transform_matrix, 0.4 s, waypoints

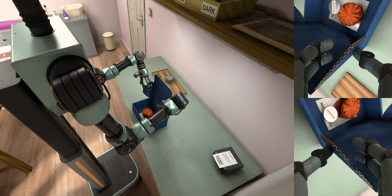R 465 -149 210, 6 49 -87, 39 79 47, 30, tips 0 -24 146, 12 23 147, -12 24 147. L 493 88 210, -5 -49 -87, -19 86 -48, 29, tips 0 23 146, 12 -23 147, -12 -23 147. Base. Camera 76 -565 925, 37 58 -73, 83 -55 -2
right matrix: -0.918 0.393 0.057 0.465 0.369 0.789 0.492 -0.149 0.148 0.473 -0.869 0.210; gripper: 0.030; thumb: 0.000 -0.024 0.146; index: 0.012 0.023 0.147; middle: -0.012 0.024 0.147
left matrix: -0.979 -0.195 -0.053 0.493 -0.144 0.858 -0.493 0.088 0.142 -0.475 -0.868 0.210; gripper: 0.029; thumb: 0.000 0.023 0.146; index: 0.012 -0.023 0.147; middle: -0.012 -0.023 0.147
base: 0.000 0.000 0.000

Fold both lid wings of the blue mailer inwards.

right matrix: -0.963 0.262 0.059 0.462 0.256 0.828 0.498 -0.127 0.081 0.495 -0.865 0.211; gripper: 0.022; thumb: 0.000 -0.023 0.145; index: 0.012 0.015 0.147; middle: -0.012 0.017 0.147
left matrix: -0.997 -0.064 -0.053 0.485 -0.030 0.870 -0.493 0.068 0.077 -0.490 -0.869 0.211; gripper: 0.022; thumb: 0.000 0.022 0.146; index: 0.012 -0.015 0.147; middle: -0.012 -0.017 0.147
base: 0.000 0.000 0.001
